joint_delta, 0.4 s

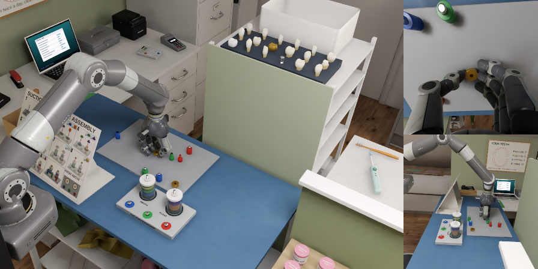R joints 9 56 -1 78 -13 53 -100, 707 -109 37, 0 0 -100, 25 97 0, 26, tips 0 -24 174, 30 22 177, 0 25 178, -30 21 177. Torso joints 871. Base. Camera -502 -842 1274, 71 31 -63, 44 -90 4

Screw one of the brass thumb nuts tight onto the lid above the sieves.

R557384520644507472449485t500504499i500499500m500493498r500500500 B500500500
